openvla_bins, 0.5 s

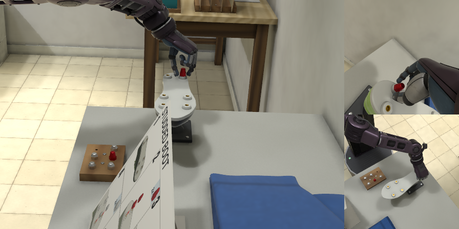R 28 -110 1482, -4 90 43, 100 3 2, 10, tips 10 23 105, 17 54 106, 6 37 59, -8 35 53, -18 34 47. Base. Camera 1499, 4 -90 -43

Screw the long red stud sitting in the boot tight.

128 128 128 128 128 128 0 134 141 126 125 114 124 128 128 128 128 128 128 128 128 128 128 128 128
